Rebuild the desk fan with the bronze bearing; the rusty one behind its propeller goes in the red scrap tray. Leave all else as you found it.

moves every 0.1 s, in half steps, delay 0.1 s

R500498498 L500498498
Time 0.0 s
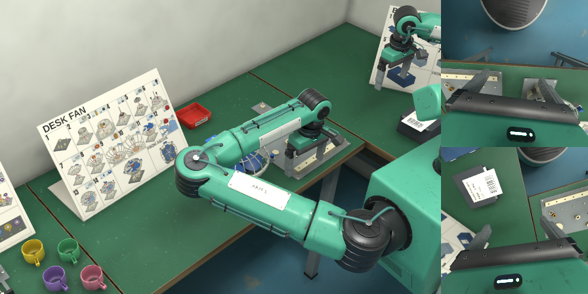C541 R640744610499600500418499442110e731704593 L564765533500600499419500442110e489721479

B500505505
B500519519
B499533533
R487492488 B498542541
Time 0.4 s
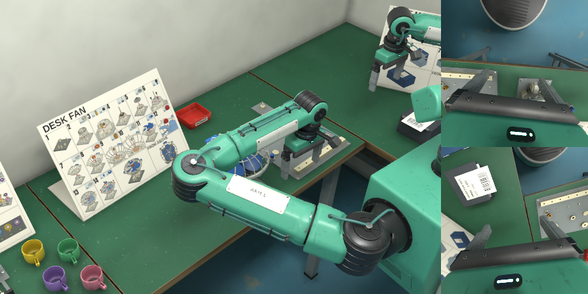C541 R632744608499600499421498439110e724704593 L558764528499600499421499439110e486720473

B499540540
B499530530
B499513513
hold
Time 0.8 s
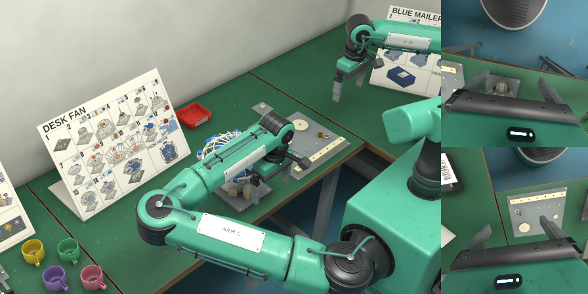C541 R602743594500600500428500431110e696704591 L537765507501600500428501431110e473720445

hold
hold
hold
hold
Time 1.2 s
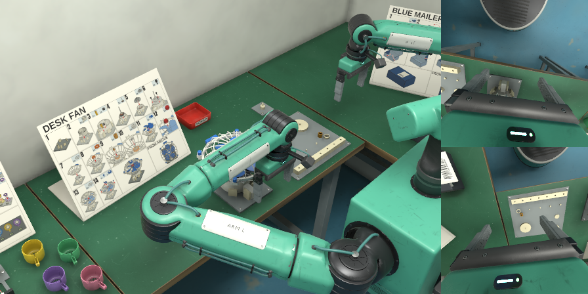C541 R604744596499600499427499431110e696704591 L539764509500600499428500431110e473720444

hold
hold
hold
hold
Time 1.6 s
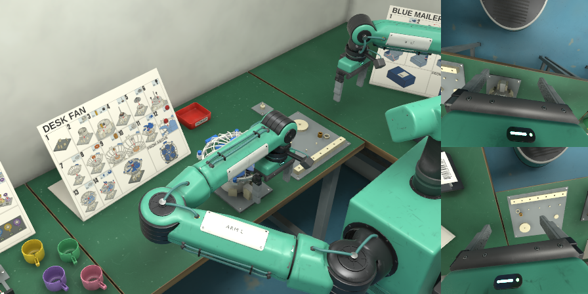C541 R604744596499600500427499431110e695704591 L539764508500600499428500431110e473720444

R486498486500504500500 L499484497
R469498470500508500460 L494468498503496497500
R447500450500514500460 L476460501512478486500
R427500434500518500460e427460509 L450458506520460471460
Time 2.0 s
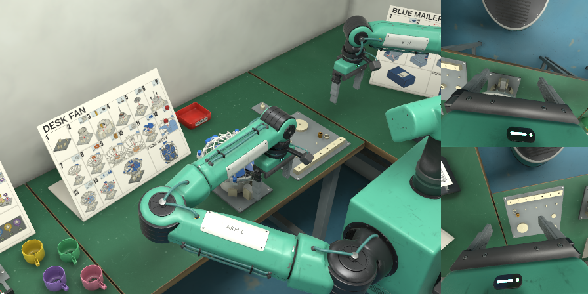C541 R599744592499600499424499434093e693703592 L538760509502600501430503429110e473719443

R416500425500520500460e415454507 L428466507524444458460
R417500423500522500460e410458504 L416474509524434445460
R418502426500522500479e405462500 L413482512521432437462
R420500426499520502500e403466495 L412488514517434431500
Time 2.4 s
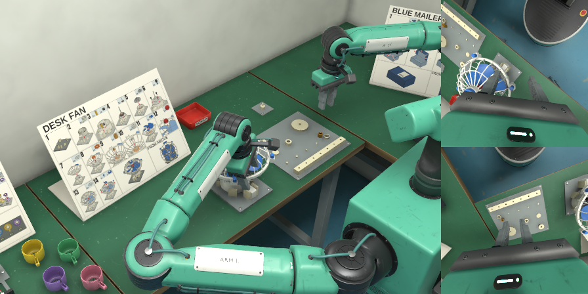C541 R581744576500600500415500448022e675693593 L522753511531592526474534410053e468726419

R419500428499520502500e401466488 L412496514512438427500
R419500428499522502500e399468483 L413502512505444424500
R420502427499522502500e399472478 L415508513501452418500
R420502427499522502500e399474472 L418516516497458417500
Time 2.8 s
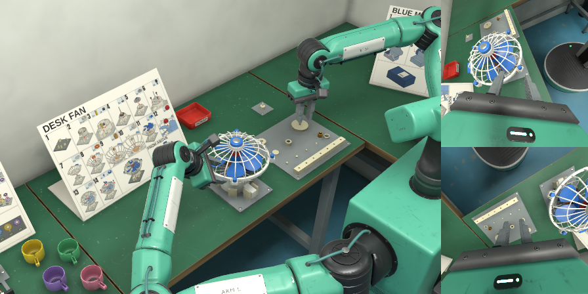C541 R563745560500600500407500462022e653685591 L502753514559563551537535414044e470738397

R419502428500520500500e399478466 L429534516494468424500
R421500429500520500500e401482462 L448550516495478438500
R421500429499522502500e403486457 L476556516497486460500
R421500429501522503500e407488452 L500554515499494482500
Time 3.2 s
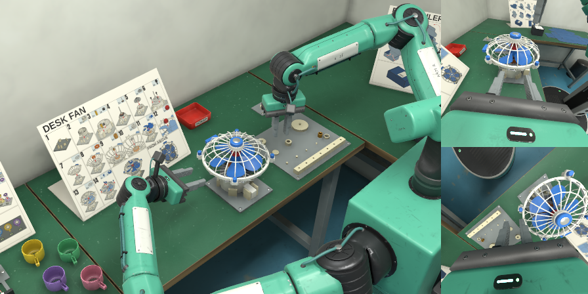C541 R544745544501600500402500478022e631679583 L487762518571529564566503425044e472750392

R423500428499520502500e409494448 L518538518
R423502430499520502500e410498444 L527520519
R422508432499522502500e412504441 L529510520
R426516433499520502500e418510441 L525506519500500500500
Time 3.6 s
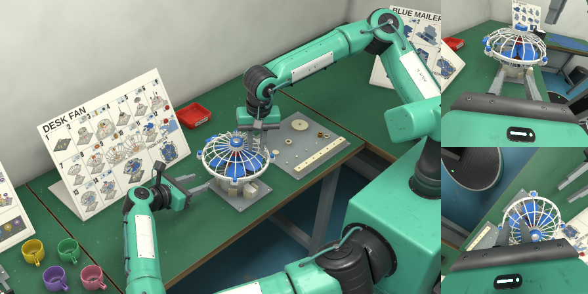C541 R526746528500600500400500494022e611677571 L491769522571526565567500426044e473755395

R442536446499516502500 L515502510
R464554466501510503500
R484550485501504503500 L504498502
R497536497
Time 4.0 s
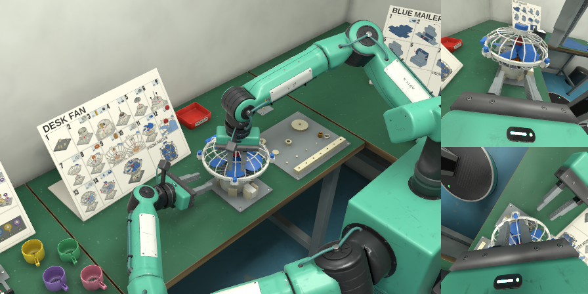C541 R514755518500600500400500505022e596680561 L493770524572526565567499426044e473756396

R502518501
hold
hold
hold
hold
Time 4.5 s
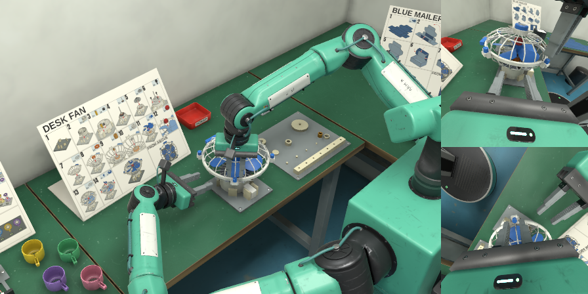C541 R514759518499600500400499505022e594683561 L493770524572526565567500426044e473756397

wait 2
R506498500 L504496500
L504494500
L504496500
hold
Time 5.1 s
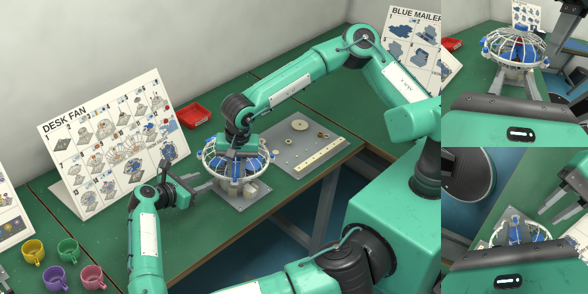C541 R514759518499600500400499505022e594683561 L493770524572526565567499426044e473755396

hold
L510496508502502501500
L519494516503502499500
L524496521
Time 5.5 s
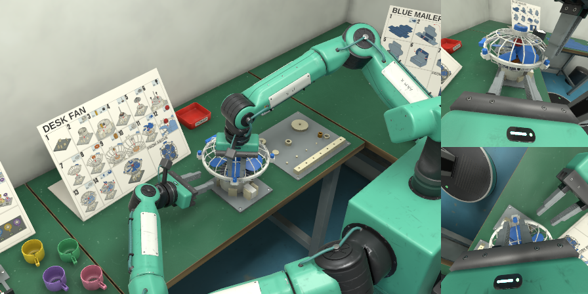C541 R514759518499600500400499505022e594683561 L494769525572525565567500425044e472756397

R503498499500500500496 L525500519
R501506498 L521502517
R500516500 L518504514
R500522500 L512502507
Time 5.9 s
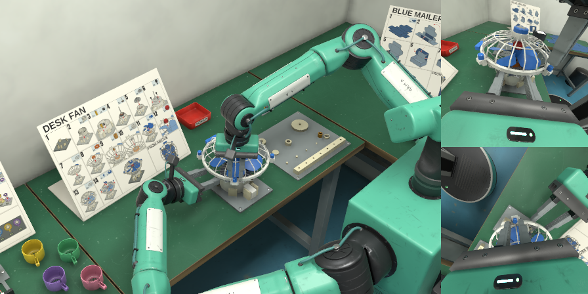C541 R514760518499600500400499505018e594683561 L499770529572525565567500425044e472757401

R501518498
R503510499500500500500
hold
hold
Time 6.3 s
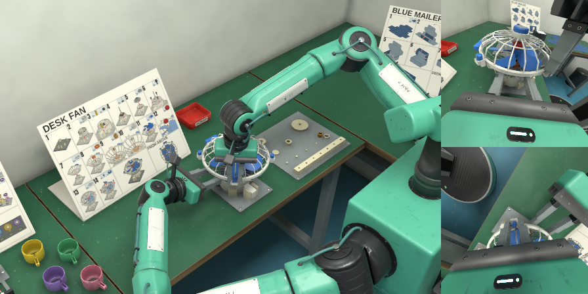C541 R513764518500600500400500505018e593685561 L499770530572525565567500425044e472758401

L502498501500500500460
L502498501500500500460
L504498502500500500460
hold
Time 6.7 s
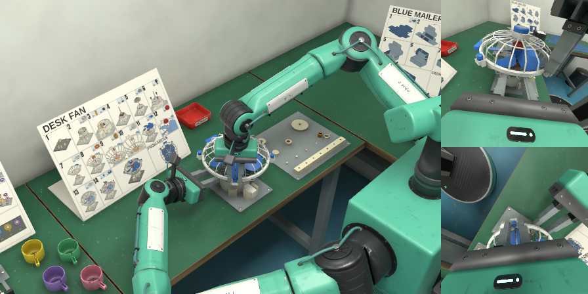C541 R513764518500600500400500505018e593685561 L499770530572525565567500425031e472758402

R502498501500500500482 L503498499
hold
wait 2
R502496501
R502488501
